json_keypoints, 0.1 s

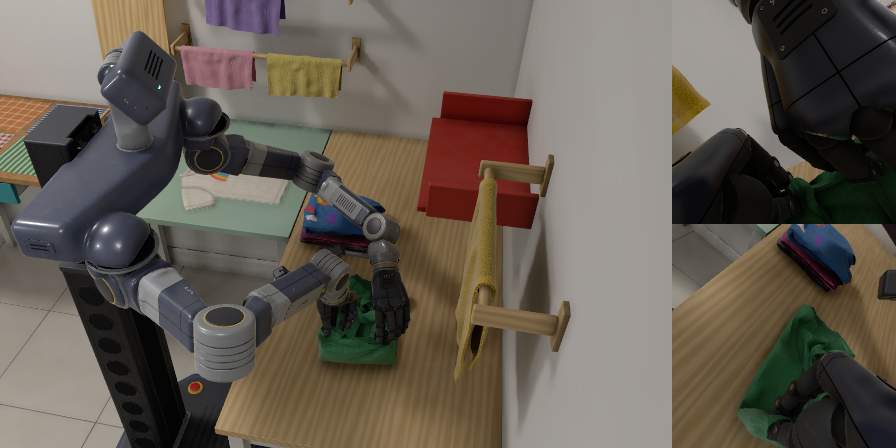R 419 -59 926, -1 -26 -97, 4 97 -26, 0, tips 15 37 126, 22 52 126, 7 51 127, -13 47 122, -28 49 109. L 539 -59 924, 10 -42 -90, -21 88 -43, 0, tips 14 -38 125, 22 -54 127, 1 -52 127, -12 -47 122, -28 -49 110. Base. Camera 591 -945 1982, -13 75 -64, 99 17 0
{"right": {"points": [420.6, -28.1, 1042.0, 418.8, -68.5, 928.6, 419.5, -49.2, 923.5], "thumb": [15.3, 37.0, 125.5], "index": [21.5, 51.5, 126.0], "middle": [7.4, 50.7, 126.9], "ring": [-12.6, 47.3, 121.9], "little": [-27.8, 49.2, 109.4]}, "left": {"points": [527.0, -8.6, 1031.8, 536.5, -50.6, 919.3, 540.7, -68.1, 928.0], "thumb": [14.2, -38.2, 125.4], "index": [21.9, -53.7, 126.6], "middle": [1.0, -52.1, 126.6], "ring": [-12.2, -47.4, 121.8], "little": [-27.5, -48.8, 109.6]}, "base": [0.0, 0.0, 0.000]}

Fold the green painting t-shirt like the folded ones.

{"right": {"points": [422.1, 17.2, 1046.4, 420.5, -31.2, 936.1, 421.3, -12.3, 929.6], "thumb": [19.2, 75.5, 106.4], "index": [19.0, 32.4, 116.6], "middle": [4.7, 38.6, 119.6], "ring": [-12.6, 47.1, 121.8], "little": [-27.8, 49.4, 109.3]}, "left": {"points": [526.1, 35.0, 1035.1, 537.6, -13.6, 925.6, 541.7, -30.6, 935.3], "thumb": [19.4, -75.6, 106.6], "index": [18.9, -29.9, 116.0], "middle": [4.5, -40.0, 120.4], "ring": [-12.2, -48.1, 121.7], "little": [-27.5, -48.7, 109.5]}, "base": [0.0, 0.1, 0.000]}
